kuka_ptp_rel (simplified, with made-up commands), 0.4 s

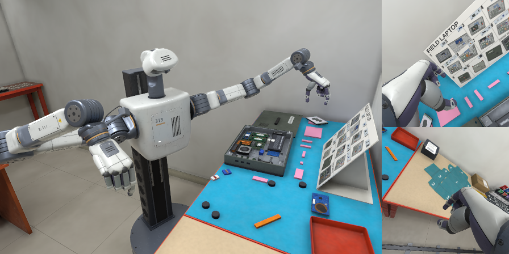R joints 147 78 -115 117 96 -79 29, 460 -340 225, 0 0 -100, 98 18 0, 15, tips 15 25 125, 15 68 125, 6 43 74, -10 41 66, -22 39 60. L joints 116 86 -79 82 80 -91 9, 463 623 239, 0 -1 -100, -96 -29 1, 42, tips 15 -7 125, 15 -86 126, 6 -44 74, -10 -41 66, -21 -39 59. Torso joints 522. Base. Camera 991 -495 628, -74 53 -41, 60 80 -5

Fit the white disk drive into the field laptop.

R: PTP_REL {A1 -0.05, A2 -0.03, A3 0.09, A4 -0.01, A5 0.01, A6 -0.04, A7 0.01}
R: GRIP(15.2)
L: PTP_REL {A1 -0.21, A2 -2.17, A3 0.79, A4 -17.75, A5 -7.74, A6 2.69, A7 -4.96}
L: GRIP(42.8)
